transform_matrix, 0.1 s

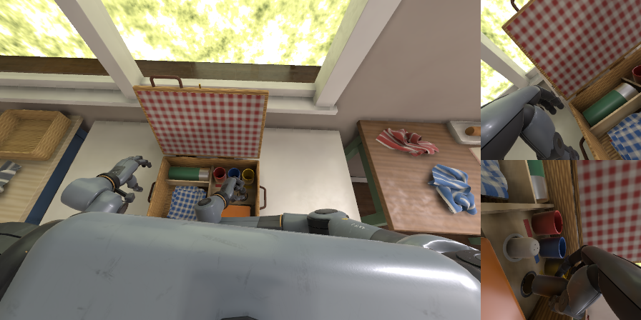R 340 25 868, 13 -66 -74, 98 18 1, 18, tips 17 21 123, 25 67 125, 6 45 64, -14 43 56. L 323 393 979, 10 0 -99, -99 -5 -10, 76, tips 17 -1 123, 28 -92 125, 6 -93 124, -17 -93 121. Base. Head 6 63. Camera 113 7 1600, 45 5 -89, 10 -99 0
right matrix: -0.124 0.984 0.130 0.340 0.729 0.179 -0.660 0.025 -0.673 0.013 -0.740 0.868; gripper: 0.018; thumb: 0.017 0.021 0.123; index: 0.025 0.067 0.125; middle: 0.006 0.045 0.064; ring: -0.014 0.043 0.056
left matrix: 0.046 -0.994 0.102 0.323 -0.999 -0.047 0.000 0.393 0.005 -0.102 -0.995 0.979; gripper: 0.076; thumb: 0.017 -0.001 0.123; index: 0.028 -0.092 0.125; middle: 0.006 -0.093 0.124; ring: -0.017 -0.093 0.121
base: 0.000 0.000 0.000
head: 0.101 1.098

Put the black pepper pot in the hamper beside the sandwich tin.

right matrix: -0.127 0.983 0.130 0.340 0.734 0.181 -0.655 0.025 -0.667 0.013 -0.745 0.859; gripper: 0.003; thumb: 0.020 0.034 0.121; index: 0.024 0.055 0.122; ring: -0.013 0.043 0.057
left matrix: 0.046 -0.994 0.102 0.323 -0.999 -0.047 0.000 0.393 0.005 -0.102 -0.995 0.980; ring: -0.017 -0.094 0.121
